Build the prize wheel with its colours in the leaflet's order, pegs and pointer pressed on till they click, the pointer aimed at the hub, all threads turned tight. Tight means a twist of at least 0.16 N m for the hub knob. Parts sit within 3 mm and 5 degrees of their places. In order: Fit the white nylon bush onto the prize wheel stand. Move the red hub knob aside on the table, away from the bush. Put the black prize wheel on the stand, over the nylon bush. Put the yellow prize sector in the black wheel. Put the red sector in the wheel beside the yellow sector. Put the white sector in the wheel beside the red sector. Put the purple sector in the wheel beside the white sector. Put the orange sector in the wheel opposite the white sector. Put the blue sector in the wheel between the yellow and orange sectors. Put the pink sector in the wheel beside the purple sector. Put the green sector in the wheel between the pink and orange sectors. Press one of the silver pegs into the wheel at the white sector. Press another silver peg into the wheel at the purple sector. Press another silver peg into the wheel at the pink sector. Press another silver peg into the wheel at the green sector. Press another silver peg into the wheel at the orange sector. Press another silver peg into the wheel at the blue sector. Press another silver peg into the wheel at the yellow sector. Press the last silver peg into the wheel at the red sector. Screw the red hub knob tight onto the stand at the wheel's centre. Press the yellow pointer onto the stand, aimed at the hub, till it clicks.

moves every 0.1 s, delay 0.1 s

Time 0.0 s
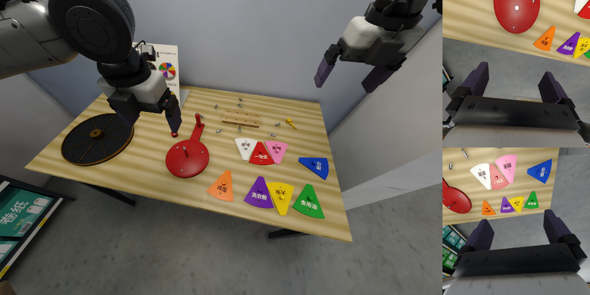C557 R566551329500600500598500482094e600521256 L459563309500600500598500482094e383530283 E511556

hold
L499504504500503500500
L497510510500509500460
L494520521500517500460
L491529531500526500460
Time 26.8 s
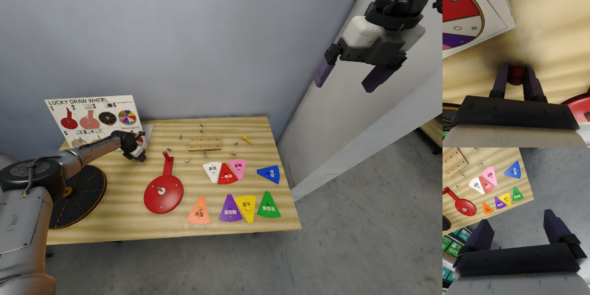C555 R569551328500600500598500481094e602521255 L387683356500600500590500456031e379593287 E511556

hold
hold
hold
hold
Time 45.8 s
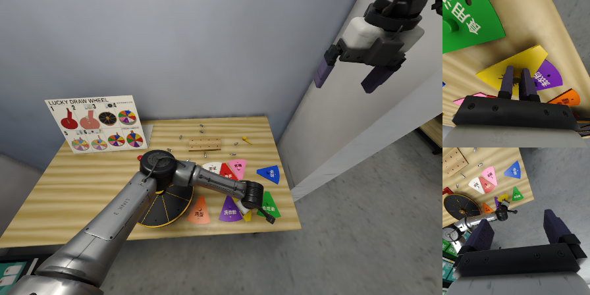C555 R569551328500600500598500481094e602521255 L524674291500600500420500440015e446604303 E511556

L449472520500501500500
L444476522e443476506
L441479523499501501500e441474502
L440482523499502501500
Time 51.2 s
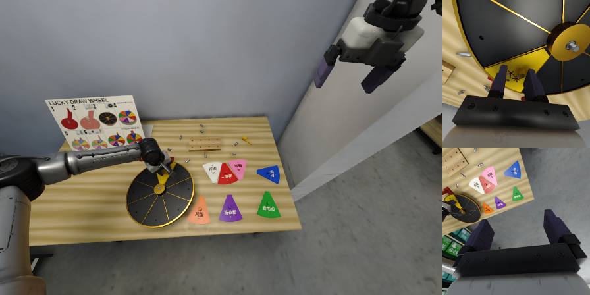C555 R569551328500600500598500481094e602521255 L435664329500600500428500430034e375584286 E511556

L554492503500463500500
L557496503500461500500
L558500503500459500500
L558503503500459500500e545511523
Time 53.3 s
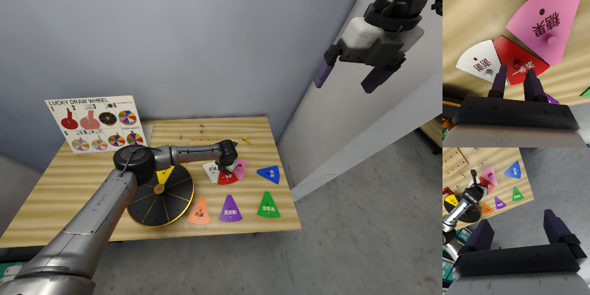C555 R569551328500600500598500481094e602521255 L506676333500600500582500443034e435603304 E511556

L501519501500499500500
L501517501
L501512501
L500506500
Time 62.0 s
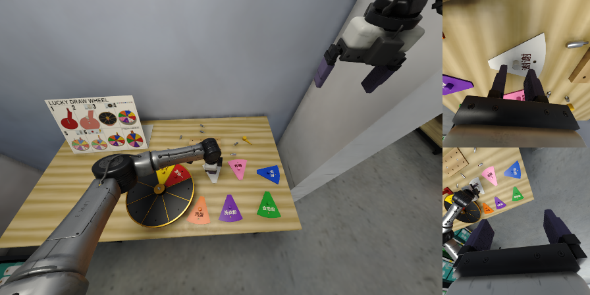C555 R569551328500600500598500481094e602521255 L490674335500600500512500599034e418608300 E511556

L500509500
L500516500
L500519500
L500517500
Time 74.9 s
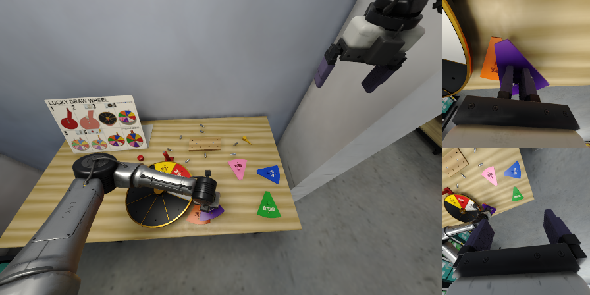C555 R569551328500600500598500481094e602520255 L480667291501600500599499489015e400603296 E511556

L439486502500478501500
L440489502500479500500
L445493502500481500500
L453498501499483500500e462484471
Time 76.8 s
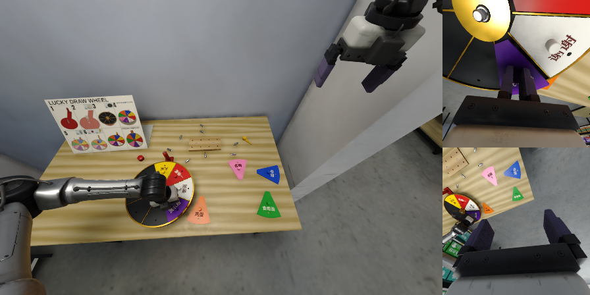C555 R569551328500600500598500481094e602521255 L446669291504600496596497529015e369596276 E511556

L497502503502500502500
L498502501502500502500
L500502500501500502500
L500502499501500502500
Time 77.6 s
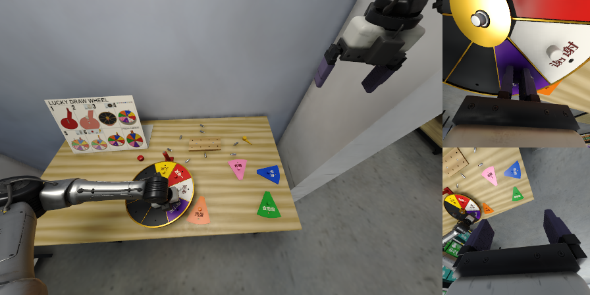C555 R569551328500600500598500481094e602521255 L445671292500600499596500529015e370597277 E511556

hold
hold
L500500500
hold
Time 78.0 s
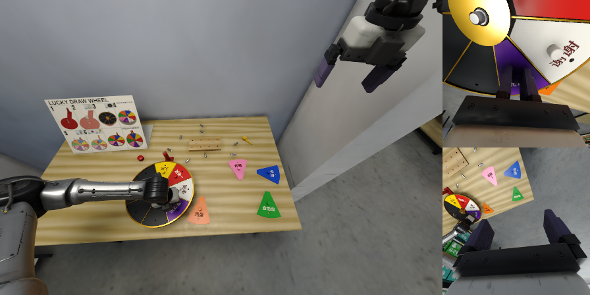C555 R569551328500600500598500481094e602521255 L446671292500600499596500529027e370597277 E511556

hold
hold
hold
L500496500
L501491500
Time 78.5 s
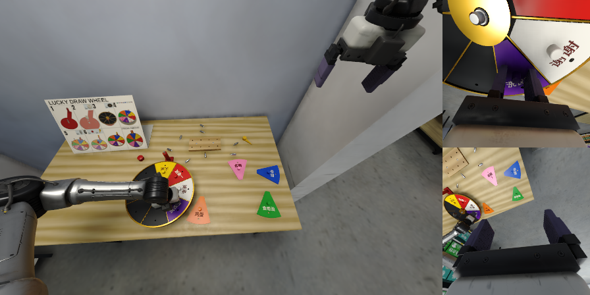C555 R569551328500600500598500481094e602521255 L445670292500600499596500529034e370597277 E511556

L508483499500499500500
L518478498500498500500
L533480496500496500500e523501522
L546488494500494500500
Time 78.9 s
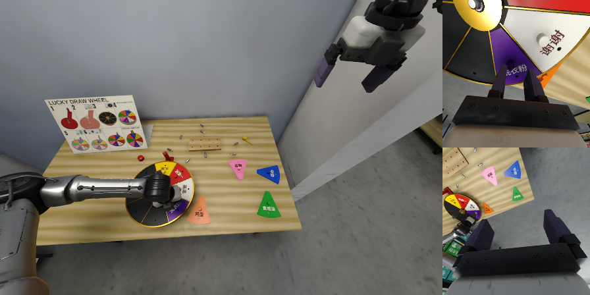C555 R569551328500600500598500481094e602520255 L453662291500600500595500532034e374596282 E511556

L552502494500493500500
L550515493500494500500
L537519494500495500500
L522516496500497500500
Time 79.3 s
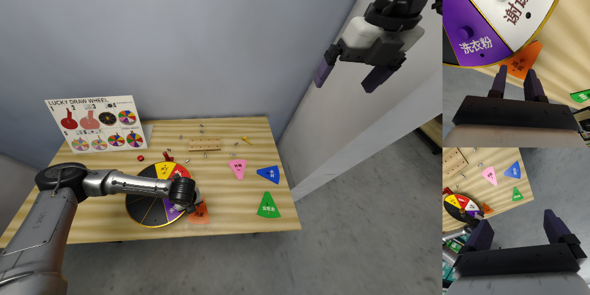C555 R569551328500600500598500481094e602521255 L473667288500600499591500540034e392606291 E511556

L509509499
hold
hold
hold
L500500500
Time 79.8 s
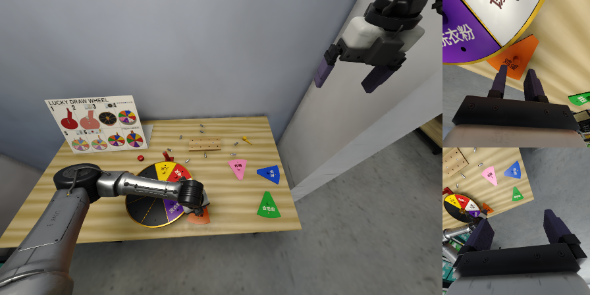C555 R569551328500600500598500481094e602521255 L475669288500600500591500541034e395608291 E511556

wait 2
L500504500
L500509500
L500515500e502504499
L500520500e503506498
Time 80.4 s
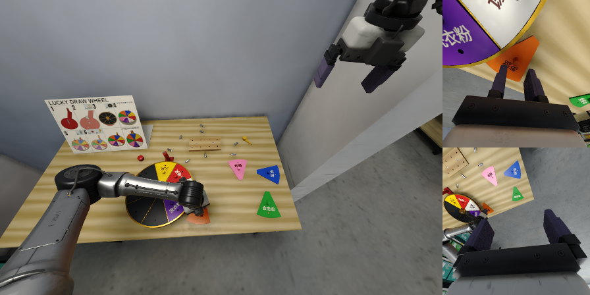C555 R569551328500600500598500481094e602521255 L475672288500600499591500541034e395609291 E511556

L500523500e503509497
L500523499
L500517500
L500511500
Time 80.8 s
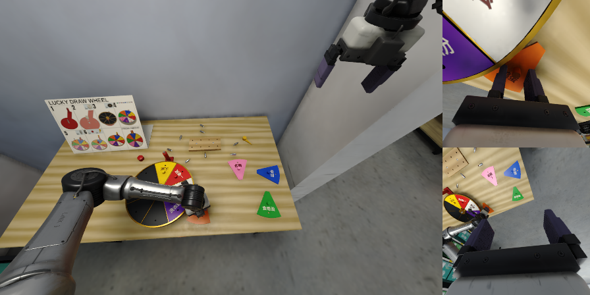C555 R569551328500600500598500481094e602521255 L475681288500600499591500541034e397613290 E511556

hold
L500502500
hold
L500500500500500500476
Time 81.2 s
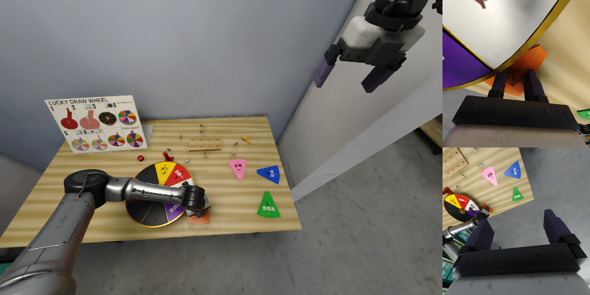C555 R569551328500600500598500481094e602521255 L475683288500600500591500541034e397614289 E511556

hold
hold
hold
hold
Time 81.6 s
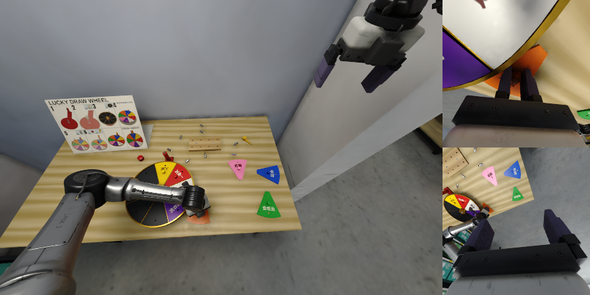C555 R569551328500600500598500481094e602521255 L475683288500600500591500541015e397614289 E511556

hold
hold
L500500500500500500495
L500500500500500500504
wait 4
L500495500
L501489500
L502480500
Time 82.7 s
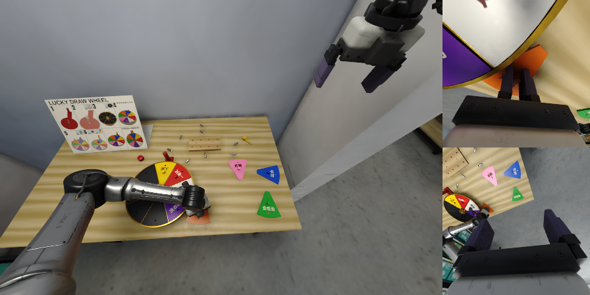C555 R569551328500600500598500481094e602521255 L475681288500600500591500541015e396613290 E511556

L501472500500501500500
L496465501500505500500
L488461503500510500500e487474505
L476462507500517500500e477466501
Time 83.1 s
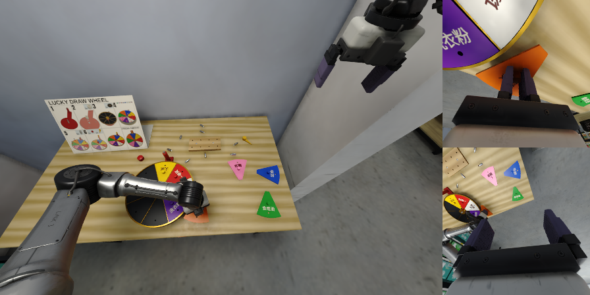C555 R569551328500600500598500481094e602521255 L474667288501600500594499534015e393605292 E511556

L464465510500524501500
L453472512500529501500
L447479513499531500500
L444486515499531500500
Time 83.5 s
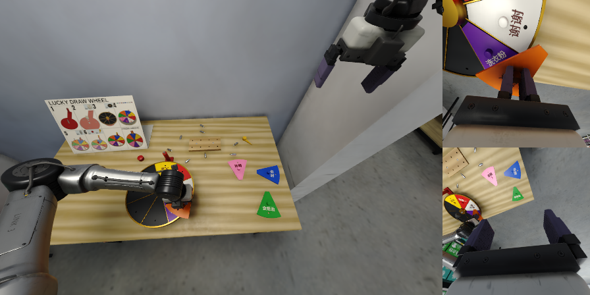C555 R569551328500600500598500481094e602521255 L455654293500600500600500495015e376591285 E511556

L443491515500531500500
L442495516500532501500
L442499515500532501500
L443505515500532500500
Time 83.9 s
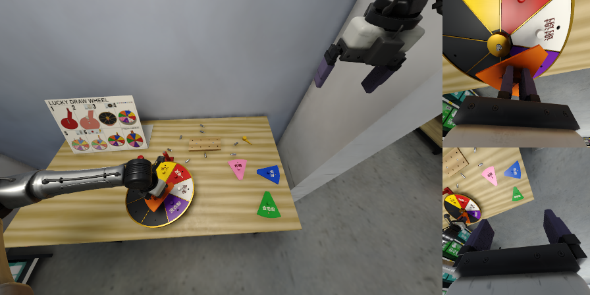C555 R569551328500600500598500481094e602521255 L431652300500600499587500451015e359582268 E511556

L445512515500531500500
L453518513500528500500
L463522510501524501500
L476521506501517501500
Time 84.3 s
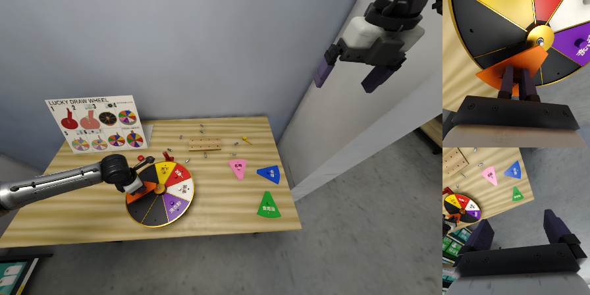C555 R569551328500600500598500481094e602521255 L410659305500600499561500420015e353580258 E511556

L488515503500510500500
L495508501500504500500e500498501
L499502501
hold
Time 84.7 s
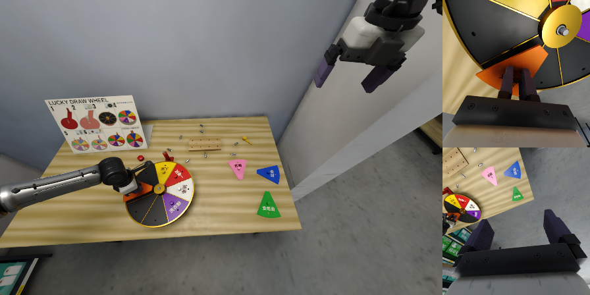C555 R569551328500600500598500481094e602521255 L407663306500600500553500415015e353580258 E511556

hold
hold
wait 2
L499507500500500503500
L498513500500501505500
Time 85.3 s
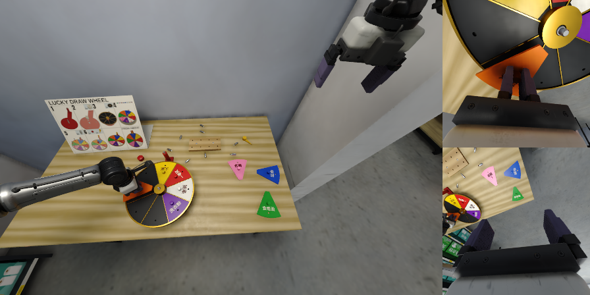C555 R569551328500600500598500481094e602521255 L407664306498600500553501415015e353580259 E511556

L498516500500501504500
L499515500
L501511500
L503506500500500499500
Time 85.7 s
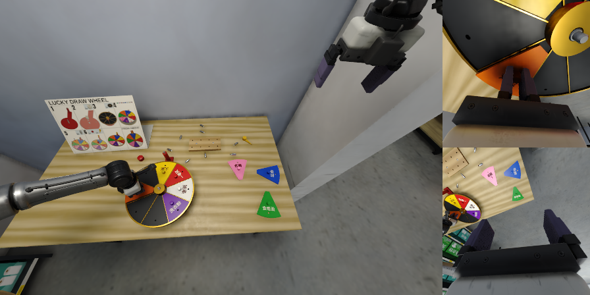C555 R569551328500600500598500481094e602521255 L407670306494600500553503415015e355583261 E511556

L504502500500500498500
L503502500500500497500
L501502500
L499502500500500498500
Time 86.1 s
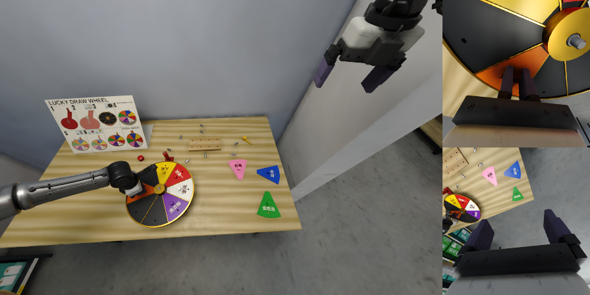C555 R569551328500600500598500481094e602521255 L408671306498600500552501415015e355583261 E511556

L498502500
hold
hold
L499501500500500499519
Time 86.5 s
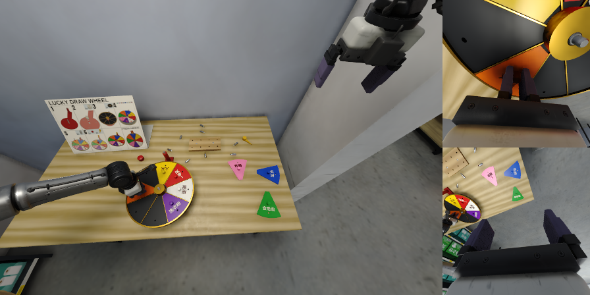C555 R569551328500600500598500481094e602521255 L407671306499600499553500415015e355583261 E511556

hold
hold
hold
hold
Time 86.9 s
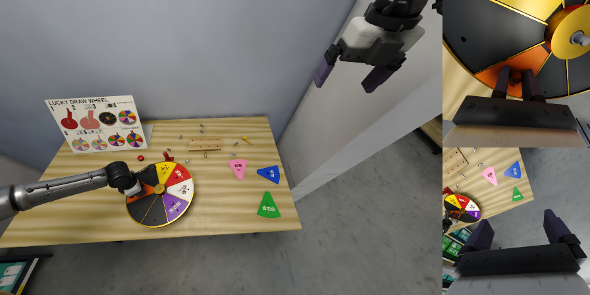C555 R569551328500600500598500481094e602521255 L407671306500600499553500415034e354583260 E511556

hold
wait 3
L500496500
L501491499
L506482498500502500500
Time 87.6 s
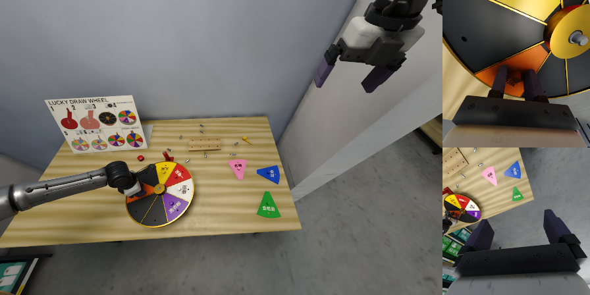C555 R569551328500600500598500481094e602521255 L407669306500600500553500415034e354582260 E511556

L513473496500504500500
L523464493500506500500
L531459489500509500500
L535457489500510500500
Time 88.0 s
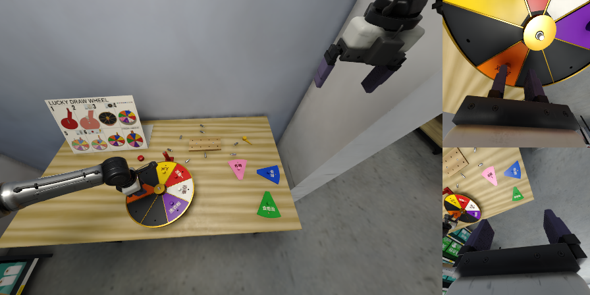C555 R569551328500600500598500481094e602521255 L416655303500600500545500411034e354579260 E511556

L534459489500510500500
L526469491500508500500e506493512
L518480494500506500500e506493511
L509490497
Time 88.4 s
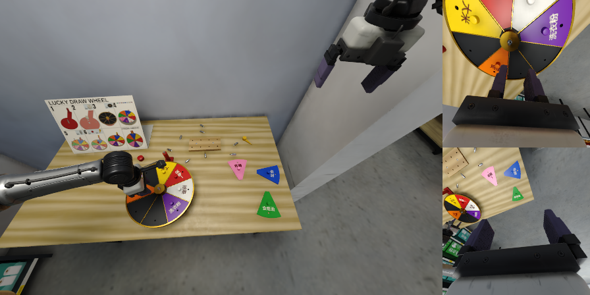C555 R569551328500600500598500481094e602521255 L427642299500600501534501406034e356577264 E511556

hold
hold
hold
B500499502
B499499508
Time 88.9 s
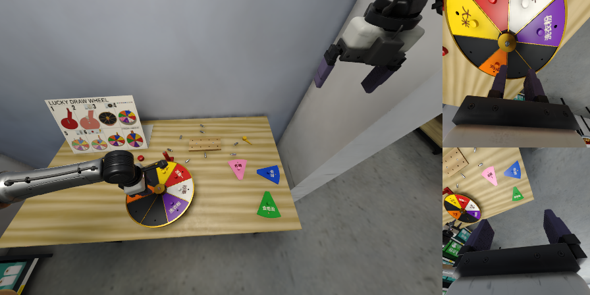C555 R569551328500600500598500481094e602521256 L428641299500600500533500406034e356576264 E511556

B498500517
B498500527
B497499537
B496499545
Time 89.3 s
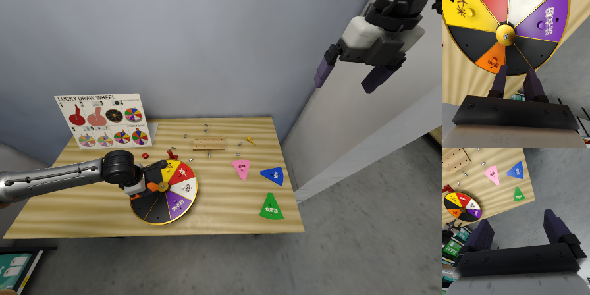C556 R564547326500600500599500484094e599516255 L424637292500600500536500407034e353572253 E511556

B495499553
B494499560
B494500566
B493500571
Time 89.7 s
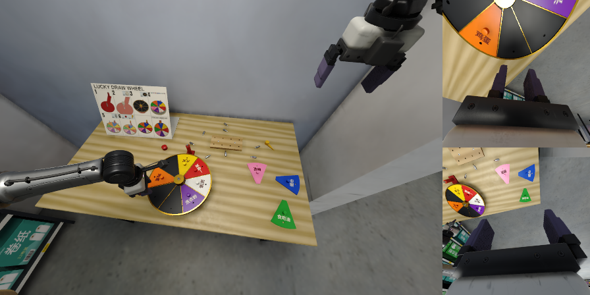C557 R565548323500600500599500484094e598518253 L425638290500600500536500407034e352574249 E511556

B493500576
B492500580
B492501582
B492502582
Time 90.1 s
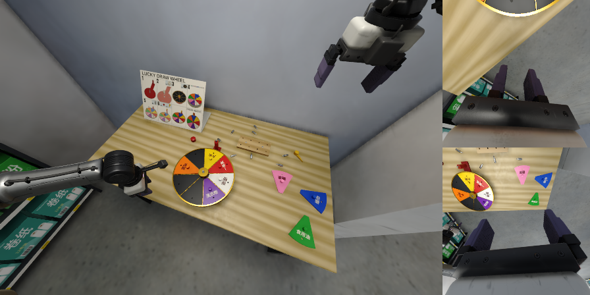C556 R558550330500600500599500487094e593520261 L419640292500600500539500408034e347576249 E511556

B492502583
B492502582
B492503580
B493504577
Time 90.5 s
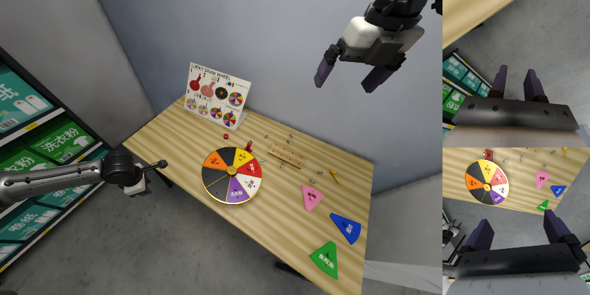C556 R560550329500600500599500487094e595519261 L421639291500600500539500408034e350575248 E511556

B494504573
B494503568
B495503561
B496503554
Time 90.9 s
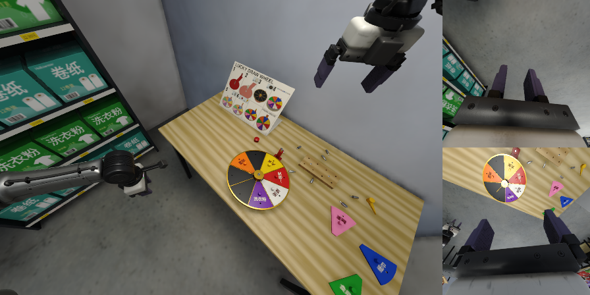C557 R563551330500600500599500486094e598520261 L423641294500600500538500407034e352576253 E511556

B497503546
B498502538
B498501530
B499501521
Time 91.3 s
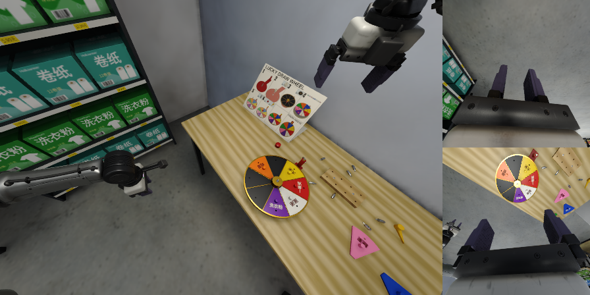C556 R566553328500600500599500483094e600523257 L425643295500600500535500407034e354578258 E511556

B500501511
hold
hold
hold
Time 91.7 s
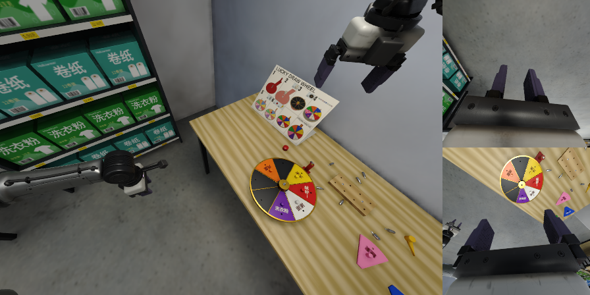C556 R567551328500600500598500482094e601521255 L427641297500600500534500406034e355576261 E511556

hold
hold
hold
E498500
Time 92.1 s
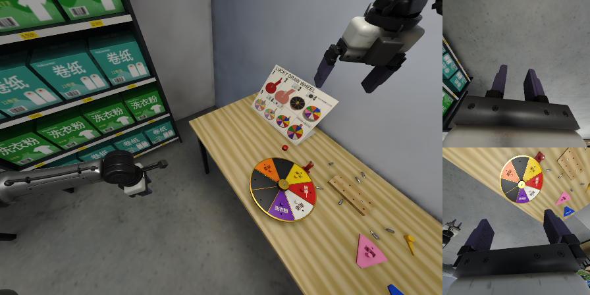C556 R567551328500600500598500482094e601521255 L426641297500600500534500406034e355576261 E511556

E484500
E458500
E425500
E393501
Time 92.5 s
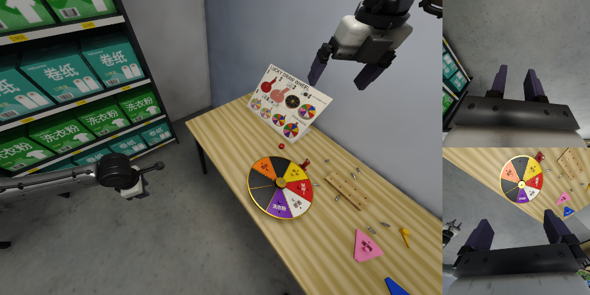C556 R564551330500600500599500485094e600521259 L424641294500600500537500407034e354576257 E505556

E369501
E355501
E353500
E363500
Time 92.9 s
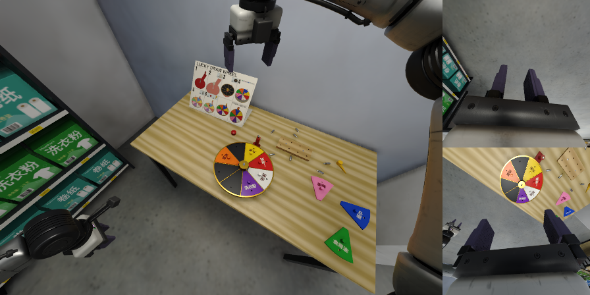C556 R517551348500600500596500528094e580520299 L405641258500600500573500431034e357576194 E474556

E385500
E417501
hold
hold
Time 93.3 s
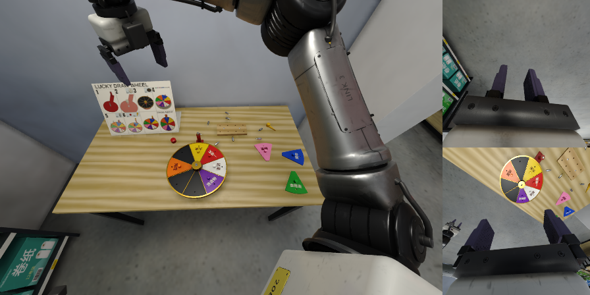C557 R451547343500600500565500576094e531517336 L407637206500600500598500482034e401572127 E447556

hold
hold
hold
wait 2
R502504493495502504500
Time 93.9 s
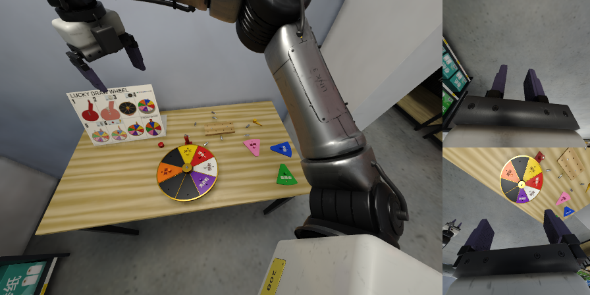C556 R440550335500600500556500583094e521520337 L412640194500600500600500494034e415575114 E444557

R504509484488506509500
R507514474478512514500
R508515467469516517460e540526529
R510512466463521517460e544531529
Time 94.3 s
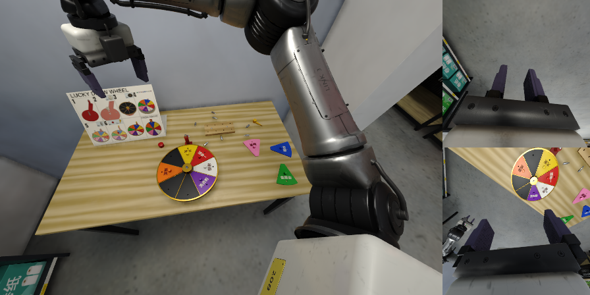C556 R442554327484596478563527572094e532527346 L412640194500600500600500494034e415575114 E444557

R511507468459525514460e545535527
R512500475457526509500e544535522
R513495483456526506460e543534517
R513493493456527503460e543533513
